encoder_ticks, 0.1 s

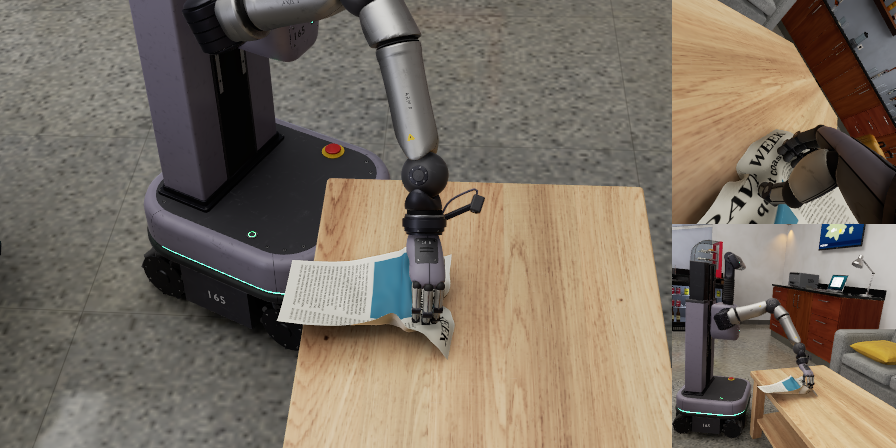R joints 117 -12 -29 89 -11 -13 68, 554 -331 465, -5 -4 -100, 54 -84 1, 40, tips 13 13 105, 17 66 105, 3 66 105, -11 66 102. Torso joints 366. Camera 1108 -1379 1699, -42 61 -67, 85 53 -5
3376,1916,1717,3059,1924,1899,2817,40,13,13,105,17,66,105,3,66,105,-11,66,102,366

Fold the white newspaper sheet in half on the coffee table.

3371,1914,1716,3058,1926,1901,2819,45,12,8,104,17,71,105,3,71,105,-11,71,102,366
